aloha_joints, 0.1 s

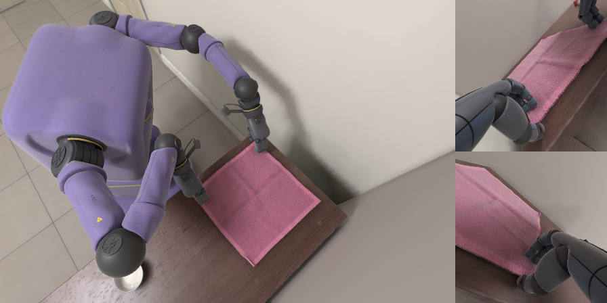R joints 135 53 -120 143 73 -109 147, 449 -307 17, 3 -7 -100, 46 -88 8, 32, tips 17 16 106, 26 64 106, 7 64 106. L joints 105 -4 -85 57 87 -52 -4, 647 -141 17, 3 -6 -100, -43 90 -7, 31, tips 17 -17 105, 26 -64 106, 7 -64 106. Torso joints 139. Camera 564 -497 776, -2 40 -92, 100 -3 -4
[1.828, -0.075, -1.477, 0.989, 1.527, -0.908, -0.078, 0.38, 0.017, -0.017, 0.105, 0.026, -0.064, 0.106, 0.007, -0.064, 0.106, 2.353, 0.920, -2.088, 2.491, 1.267, -1.894, 2.570, 0.39, 0.017, 0.016, 0.106, 0.026, 0.064, 0.106, 0.007, 0.064, 0.106, 0.139]

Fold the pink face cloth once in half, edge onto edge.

[1.825, -0.090, -1.474, 0.963, 1.530, -0.907, -0.092, 0.20, 0.017, -0.028, 0.103, 0.026, -0.056, 0.104, 0.007, -0.060, 0.105, 2.353, 0.933, -2.095, 2.487, 1.253, -1.891, 2.556, 0.28, 0.017, 0.019, 0.106, 0.026, 0.059, 0.106, 0.007, 0.059, 0.106, 0.139]
